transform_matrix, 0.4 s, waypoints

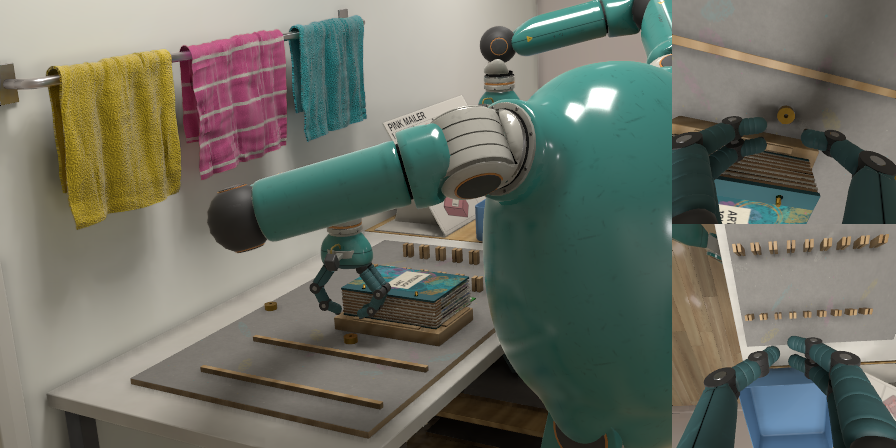R 457 -266 226, 0 1 -100, 94 35 0, 8, tips 0 -13 145, 12 12 147, -12 12 146. L 364 202 60, 0 0 -100, 86 50 0, 33, tips 0 26 130, 12 -24 131, -12 -25 131. Base. Camera -927 1153 655, 78 -57 -26, -60 -80 -7
right matrix: -0.346 0.938 -0.001 0.457 0.938 0.346 0.011 -0.266 0.011 0.003 -1.000 0.226; gripper: 0.008; thumb: 0.000 -0.013 0.145; index: 0.012 0.012 0.147; middle: -0.012 0.012 0.146
left matrix: -0.504 0.864 -0.001 0.364 0.864 0.504 0.002 0.202 0.002 0.001 -1.000 0.060; gripper: 0.033; thumb: 0.000 0.026 0.130; index: 0.012 -0.024 0.131; middle: -0.012 -0.025 0.131
base: 0.000 0.000 0.000

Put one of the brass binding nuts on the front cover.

right matrix: -0.344 0.939 -0.001 0.456 0.939 0.344 0.010 -0.266 0.010 0.002 -1.000 0.226; gripper: 0.009; thumb: 0.000 -0.014 0.145; middle: -0.012 0.012 0.147
left matrix: -0.526 0.850 -0.011 0.363 0.850 0.526 0.000 0.203 0.006 -0.009 -1.000 0.060; gripper: 0.034; index: 0.012 -0.025 0.131
